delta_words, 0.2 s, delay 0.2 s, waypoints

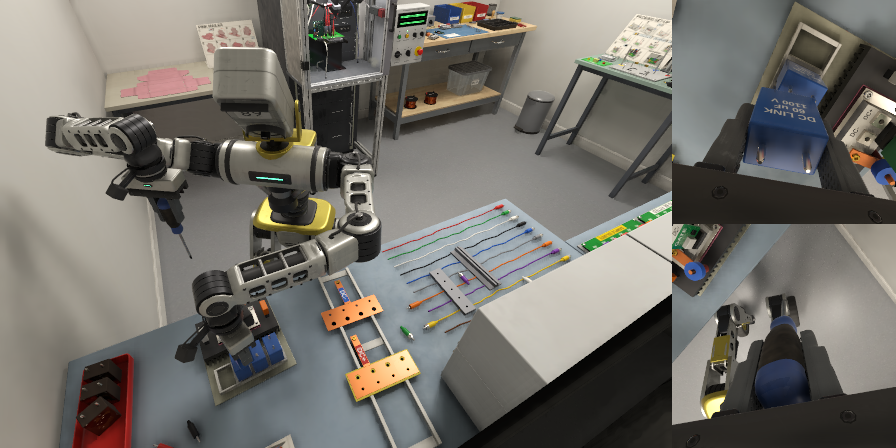R -383 509 558, 0 100 0, -99 0 11, 29. L -202 664 311, 0 100 1, -66 -1 75, 50. Base. Camera 807, 0 69 72, 100 0 0

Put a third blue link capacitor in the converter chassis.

R right 0 tipaway 0 close 29 L left 51 near 11 tipnear 1 cw 12 close 10 B500500500
